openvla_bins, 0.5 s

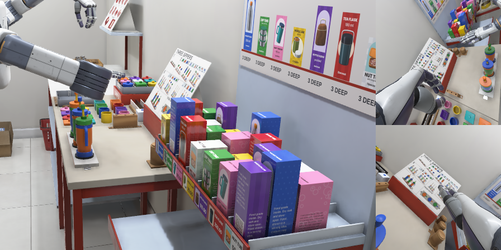R -319 -115 1600, 37 78 51, 75 -58 33, 29, tips 55 104 74, 26 143 97, 4 153 102, -18 145 97, -40 123 85. L -441 -430 1863, -5 96 29, -93 -16 34, 15, tips 15 -32 124, 24 -62 125, 6 -62 125, -10 -40 66, -22 -39 60. Base. Camera 1471, 5 -95 -29

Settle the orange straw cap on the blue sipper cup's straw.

129 128 129 128 128 128 79 128 128 128 128 128 128 128 128 128 128 128 128 128 128 128 128 132 122 128 130 129 55 128 131 128 128 125 128 128 125 128 128 128 128 128 128 128 128 128 128
